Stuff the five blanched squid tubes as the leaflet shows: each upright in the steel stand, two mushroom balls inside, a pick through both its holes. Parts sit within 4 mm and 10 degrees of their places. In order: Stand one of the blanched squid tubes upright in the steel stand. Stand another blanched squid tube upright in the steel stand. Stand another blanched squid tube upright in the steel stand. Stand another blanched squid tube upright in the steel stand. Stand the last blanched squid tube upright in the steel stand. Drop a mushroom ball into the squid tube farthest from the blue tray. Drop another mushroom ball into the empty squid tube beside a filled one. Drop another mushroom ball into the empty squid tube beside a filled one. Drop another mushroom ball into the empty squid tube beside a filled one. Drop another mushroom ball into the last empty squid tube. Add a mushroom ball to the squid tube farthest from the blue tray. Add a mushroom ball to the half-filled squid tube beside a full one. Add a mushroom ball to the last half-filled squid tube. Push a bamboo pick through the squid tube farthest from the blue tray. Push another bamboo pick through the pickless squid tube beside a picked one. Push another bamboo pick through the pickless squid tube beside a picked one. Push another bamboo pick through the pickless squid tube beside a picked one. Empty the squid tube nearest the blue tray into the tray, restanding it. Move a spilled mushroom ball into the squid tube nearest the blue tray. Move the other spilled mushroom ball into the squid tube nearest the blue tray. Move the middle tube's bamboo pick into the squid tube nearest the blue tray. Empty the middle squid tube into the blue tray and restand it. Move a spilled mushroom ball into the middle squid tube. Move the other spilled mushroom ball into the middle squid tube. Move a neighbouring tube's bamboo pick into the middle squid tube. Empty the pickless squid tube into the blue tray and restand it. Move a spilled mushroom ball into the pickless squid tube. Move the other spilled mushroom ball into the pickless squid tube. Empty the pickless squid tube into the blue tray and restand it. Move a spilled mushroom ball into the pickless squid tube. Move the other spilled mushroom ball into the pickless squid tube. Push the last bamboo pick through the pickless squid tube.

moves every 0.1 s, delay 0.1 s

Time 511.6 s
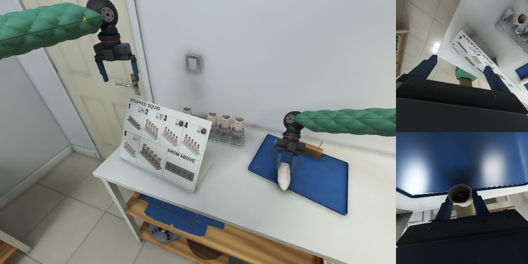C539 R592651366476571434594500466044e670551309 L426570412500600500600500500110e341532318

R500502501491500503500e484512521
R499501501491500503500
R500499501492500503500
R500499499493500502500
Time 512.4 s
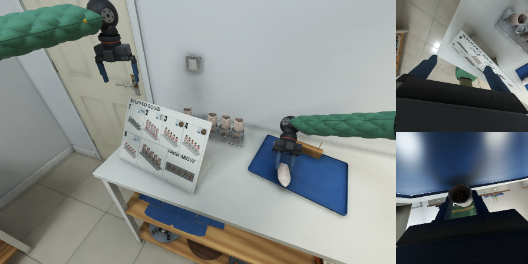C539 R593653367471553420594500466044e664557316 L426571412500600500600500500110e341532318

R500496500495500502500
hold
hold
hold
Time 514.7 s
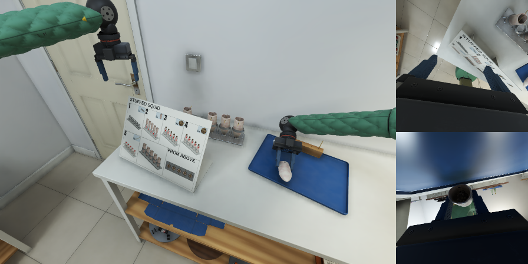C539 R593649368469543415594500466044e662558319 L426570412500600500600500500110e341532318

R499497499
hold
hold
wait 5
R500499499499498495500
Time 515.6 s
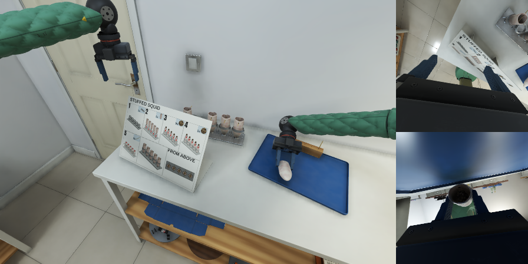C539 R593648368469541414594500466044e661558319 L426570412500600500600500500110e341532318

R500500499497496489500e481497520
R499501499497495486500
R499501498497495485500
R499501498496495484500
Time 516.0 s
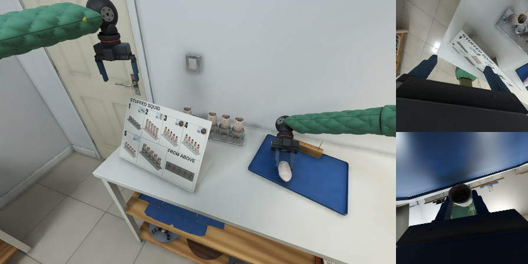C539 R593650368478541412595487470044e657557323 L426570412500600500600500500110e341532318

R500500499496494485500e475498524
R500499499495494485500
R500498499495495485500
R500499498495496486500
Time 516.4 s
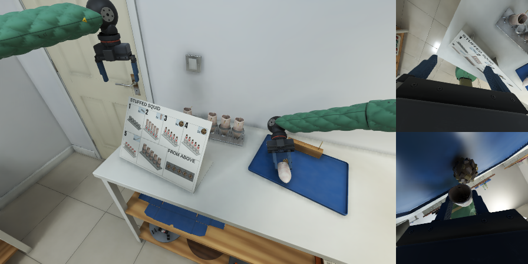C539 R593651368492540409592467478044e651554330 L426570412500600500600500500110e341532318

R500498499496496488500e478503518
R500498499497497491500
R500498499498498494500
R501499498498499497500
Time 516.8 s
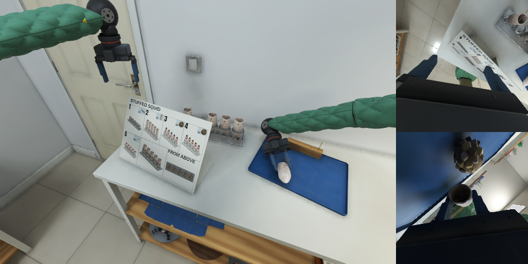C539 R593651368506534406584448486044e645554334 L426571412500600500600500500110e341532318

R500498499499499499500
hold
hold
hold
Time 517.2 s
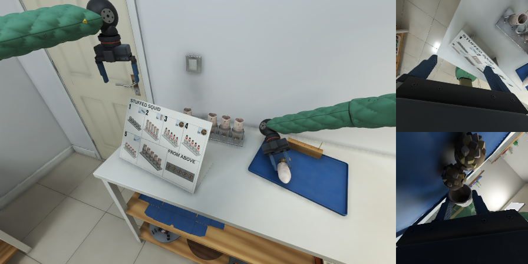C539 R593651368508532406583445488044e644554335 L426571412500600500600500500110e341532318

hold
hold
hold
hold
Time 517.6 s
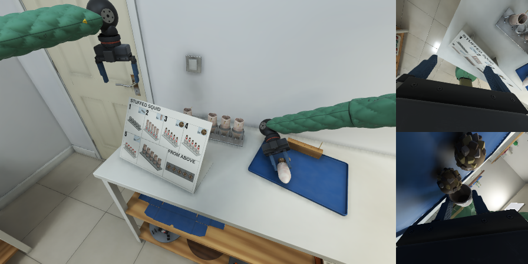C539 R593651368508532406583445488044e644554335 L426571412500600500600500500110e341532318

hold
hold
hold
hold
